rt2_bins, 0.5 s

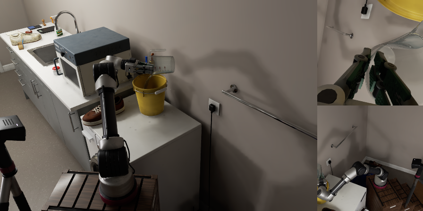R 913 -150 335, -11 -99 -11, 99 -12 0, 10. Camera -628 -450 1089, 83 14 -54, 13 -99 -5

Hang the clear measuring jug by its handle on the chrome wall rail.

0 130 136 133 108 132 128 254
